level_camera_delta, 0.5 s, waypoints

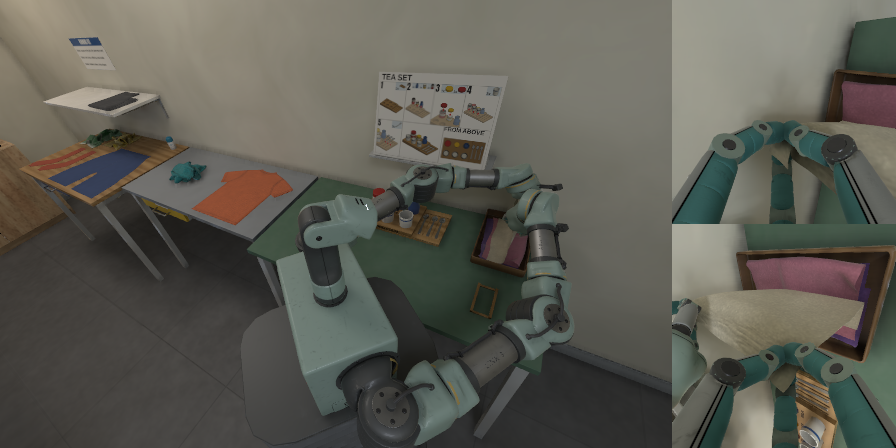R 489 698 711, 24 78 58, -83 48 -30, 0, tips 0 -6 148, 7 2 149, -7 6 149. L 595 698 873, 54 64 55, 19 54 -82, 0, tips 0 6 149, 5 -3 147, -8 -7 148. Base. Camera 892, -8 66 75, 99 13 0

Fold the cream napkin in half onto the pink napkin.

R519523491492499496509t500514492i481490488m520486487 L516524493489497480506t500484492i485509490m518512489 B500500500
